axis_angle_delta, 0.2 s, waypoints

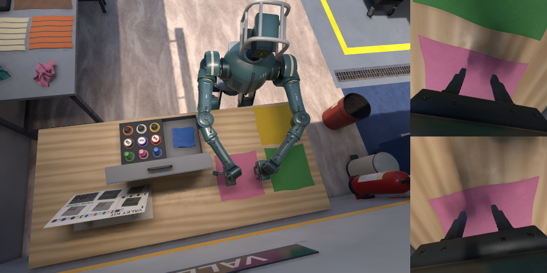R 622 -112 53, 0 0 -100, -99 -13 0, 56. L 598 80 54, 0 0 -100, 99 13 0, 56. Base. Camera 769 -368 1287, -31 11 -94, 4 99 10

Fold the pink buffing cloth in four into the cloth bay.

right position: 0.0 0.0 -1.3
left position: 0.1 0.1 -1.3
base: 0.0 0.0 0.0
